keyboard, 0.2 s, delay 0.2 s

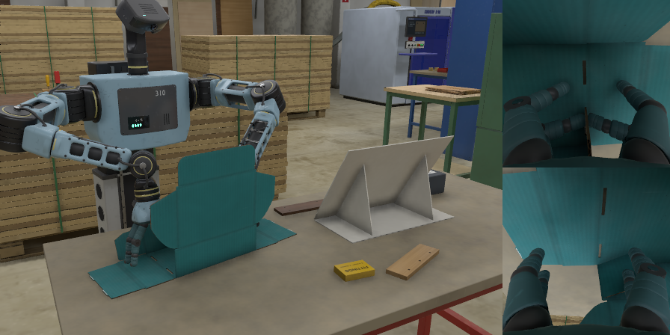R -236 529 1062, 12 98 -17, 80 0 60, 112, tips 19 -66 131, 19 67 130, -19 65 132, -19 -66 131. L -44 578 1258, -7 98 20, 81 -6 59, 64, tips 19 50 131, 19 -30 124, -19 -6 105, -19 8 106. Base. Camera 1388, 0 28 96, 100 0 0

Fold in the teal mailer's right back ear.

R> a28 r6 s22 i1 j1 L> z2
